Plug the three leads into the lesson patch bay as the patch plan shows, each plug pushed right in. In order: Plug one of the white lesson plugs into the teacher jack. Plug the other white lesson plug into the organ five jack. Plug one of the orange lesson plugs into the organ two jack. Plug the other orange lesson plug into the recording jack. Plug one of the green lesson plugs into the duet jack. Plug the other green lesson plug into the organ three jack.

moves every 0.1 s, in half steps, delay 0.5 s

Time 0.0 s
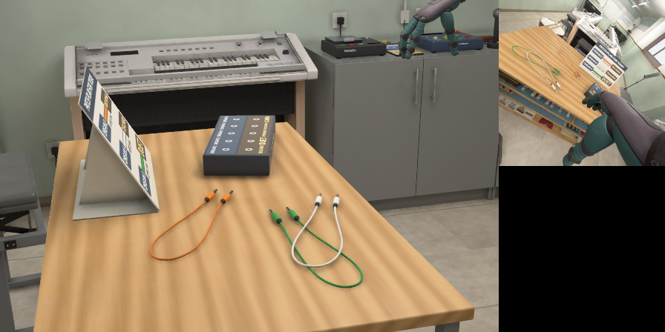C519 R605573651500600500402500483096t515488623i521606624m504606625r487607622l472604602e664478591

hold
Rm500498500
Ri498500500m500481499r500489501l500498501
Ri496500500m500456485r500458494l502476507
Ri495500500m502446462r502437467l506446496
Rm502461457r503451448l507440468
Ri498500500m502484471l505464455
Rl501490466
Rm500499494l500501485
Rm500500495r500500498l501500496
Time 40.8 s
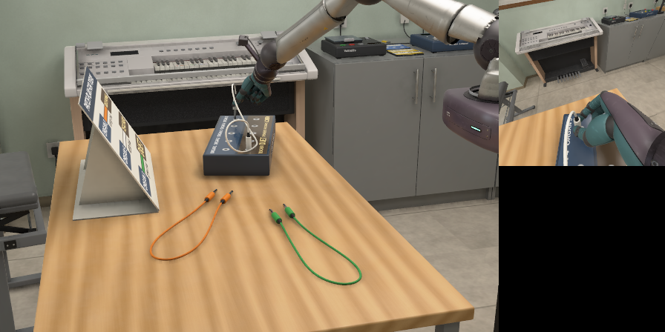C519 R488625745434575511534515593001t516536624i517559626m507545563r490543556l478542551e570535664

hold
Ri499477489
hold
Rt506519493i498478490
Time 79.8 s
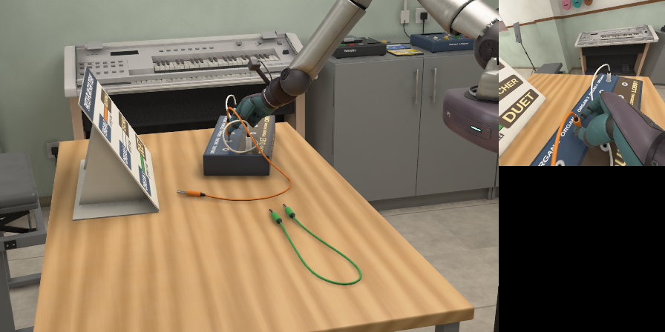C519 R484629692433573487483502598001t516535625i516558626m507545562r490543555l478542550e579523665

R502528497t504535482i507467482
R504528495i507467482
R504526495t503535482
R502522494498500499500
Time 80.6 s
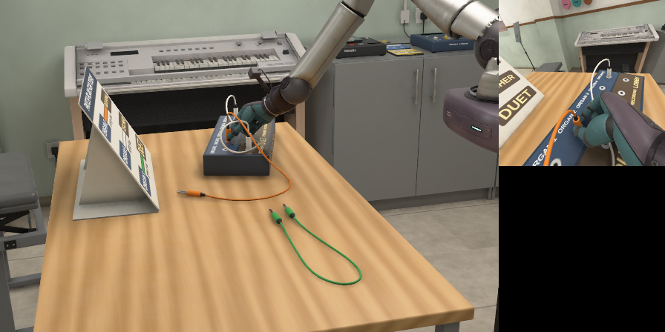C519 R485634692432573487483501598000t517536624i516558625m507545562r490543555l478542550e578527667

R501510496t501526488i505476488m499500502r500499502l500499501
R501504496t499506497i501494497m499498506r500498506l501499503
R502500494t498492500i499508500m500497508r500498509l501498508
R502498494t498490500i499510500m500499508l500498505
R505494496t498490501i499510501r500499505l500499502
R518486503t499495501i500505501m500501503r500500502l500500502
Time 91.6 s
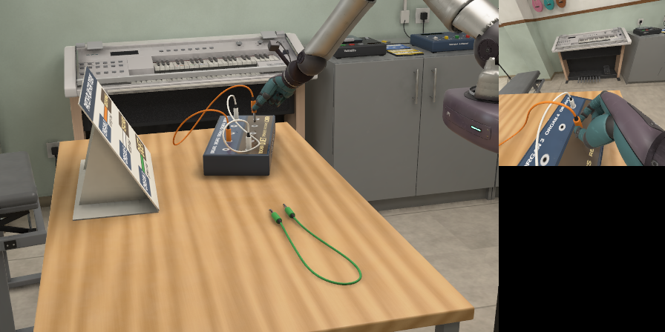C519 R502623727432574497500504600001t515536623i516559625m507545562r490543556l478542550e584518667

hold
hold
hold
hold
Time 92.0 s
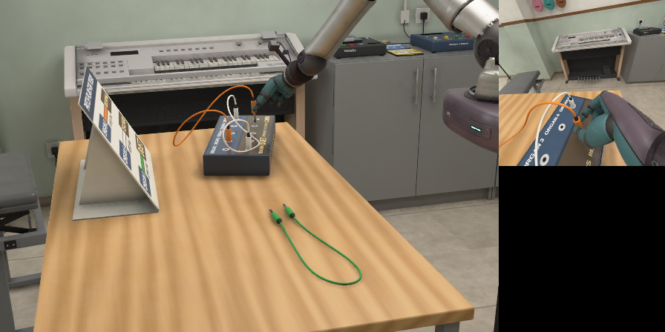C519 R502623727432574497500504600001t515536623i516559625m507545562r490543556l478542550e584518667

hold
hold
hold
R502500497502500504500
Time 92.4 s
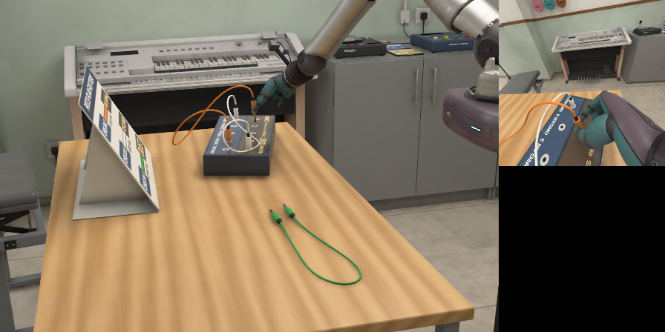C519 R502623727432574497500504600001t515536623i516559625m507545562r490543556l478542550e584518667

R504504495503500507500
R506506495503500510500
R504504495502500511500
R504504498
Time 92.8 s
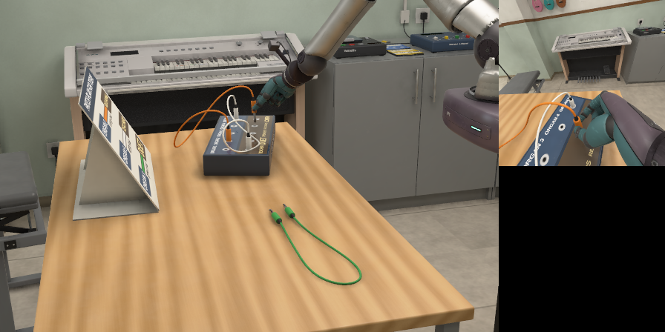C519 R502623727432574497500504600001t515536623i516559625m507545562r490543556l478542550e584518667

R502508497
R502510497
R502512497e503512510
R501510498t502514496e503512510
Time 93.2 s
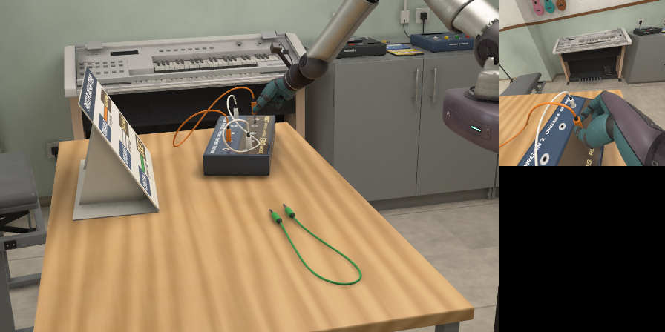C519 R502624726429571498500503600001t515536623i516559625m507545562r490543556l478542550e587520670

R503510500
hold
hold
hold
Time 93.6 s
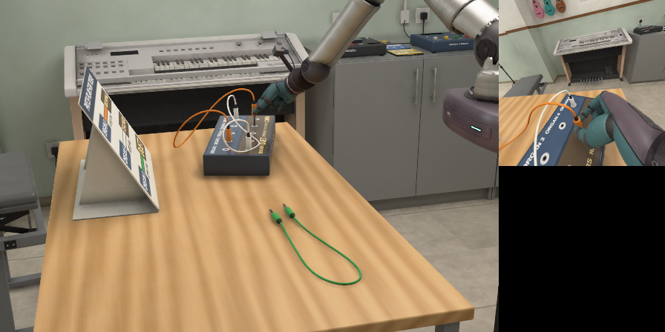C519 R502626726428569498500502600001t515536623i516559625m507545562r490543556l478542550e588522672

hold
hold
hold
hold
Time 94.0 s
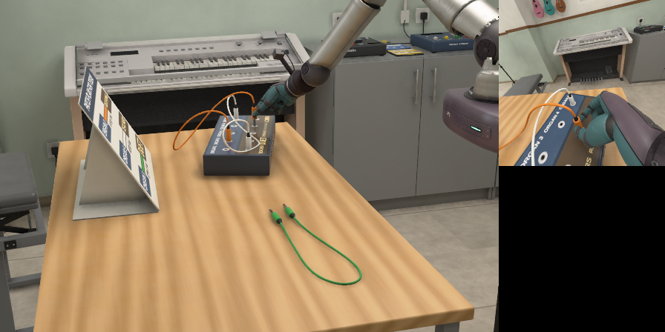C519 R502627726428569498500502600001t515536624i516559625m507545562r490543556l478542550e588523673

R501498498
hold
hold
R503502500
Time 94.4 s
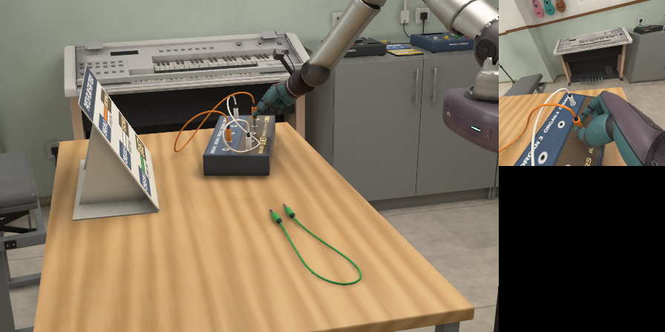C519 R502627726428569498500502600001t515536624i516559625m507545562r490543556l478542550e588523673

R503506500
R503512500
R502514497
R502518497t502518493i503482493
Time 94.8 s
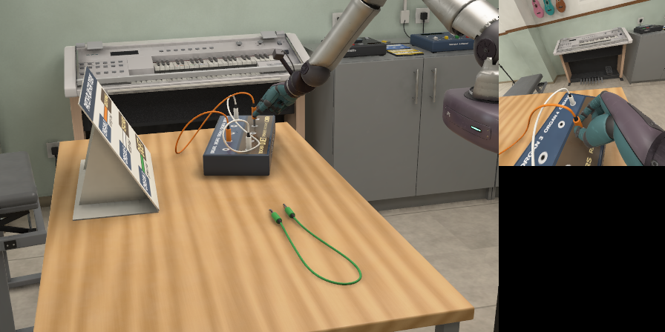C519 R502627726428569498500502600001t515536624i516559625m507545562r490543556l478542550e588523673

R502522497t502521491i504479491
R502528497t502524489i505476489
R501526496t502527487i505473487
R501528496t502531485i505471485
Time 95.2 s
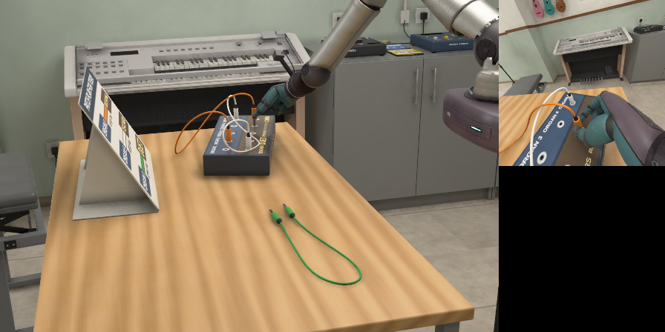C519 R502629726428569498500502600001t516536624i516559625m507545562r490543556l478542550e588525674

R501532496t502532484i506470484
R501538496
R499540494
R499540494
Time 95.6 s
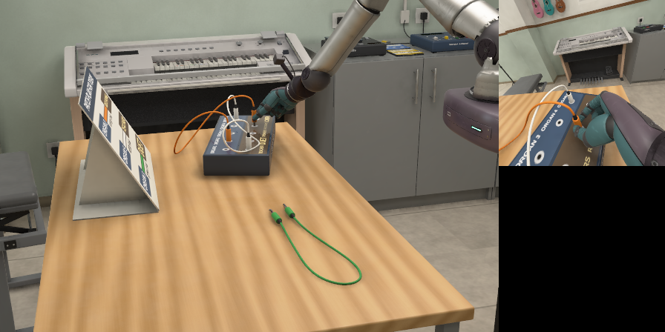C519 R502631727427569499500502600000t518536623i516558624m507545562r490543556l478542550e588527675

hold
hold
hold
hold
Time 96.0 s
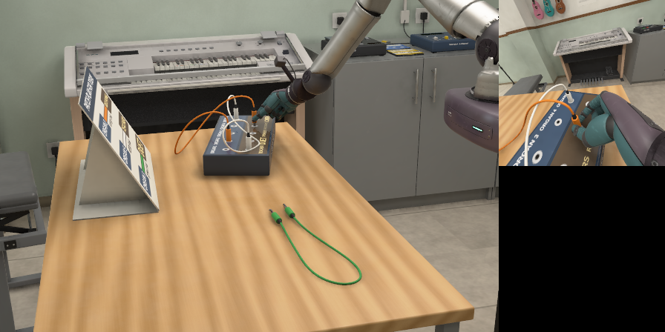C519 R502632727427568499500501600000t522536624i517557624m507545562r490543556l478542550e588528676

R496510495t498527488i504476489
R496504495t499511497i501491497
R496498495t500499500i500501500
R496494495t500497500i500503500
Rt500496500i500504500
R501492496t497492500i499507501m500500502r500499502l500499501
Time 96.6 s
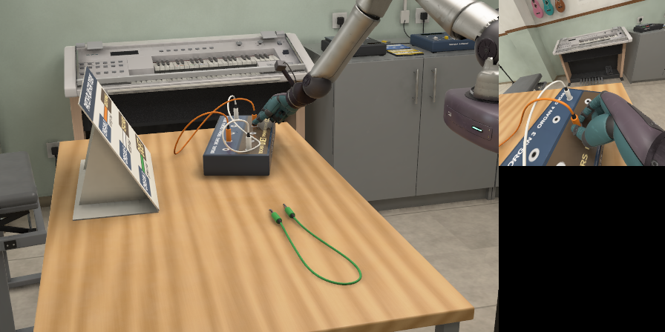C519 R503635727427569499500501600000t522536624i517557623m507545562r490543556l478542550e587530676

R517486497t496494500i499509501m500498507r500498506l501498505
R534476497t495496500i499506501m499499508r500499504l501498507
R547454497501498498500i499501500r500497504
R549428491505496496500i500498500m500500502r500498504l500500503
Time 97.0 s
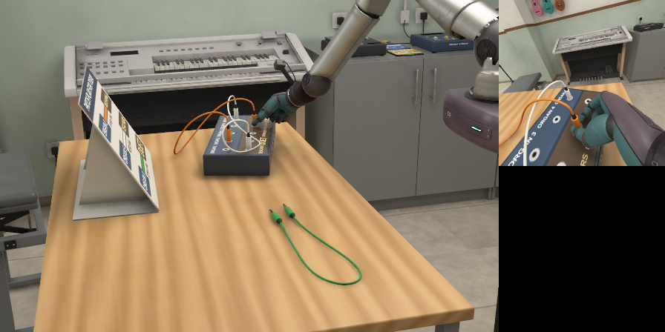C519 R502634726428569498500502600005t521533624i516560624m507545562r490543556l478542550e587529676

R536402467514490491500t499500500m500500502l500500502
R523390438525482483500m500500502r500500502
R505396405536472474500t499500500m500500502r500500502
R493412384541466468500m500500502l500499501
